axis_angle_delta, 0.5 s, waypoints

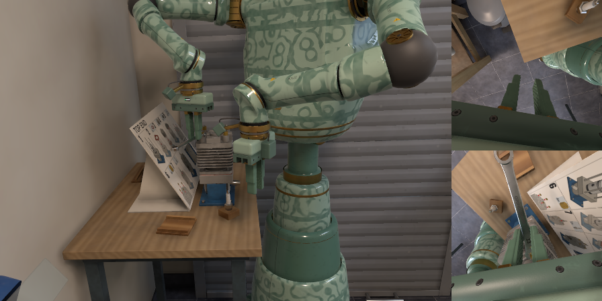R 320 -146 230, 0 0 -100, 39 -92 0, 14. L 351 127 161, 0 0 -100, -97 -24 0, 22. Base. Camera 873 638 485, -62 -72 -31, -75 66 -4

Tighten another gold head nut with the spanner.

right position: 0.1 -0.2 0.2; rotation: 0.02 0.00 -1.00 3.4; gripper: 0.0
left position: 0.0 0.0 0.0
base: 0.0 0.0 0.0
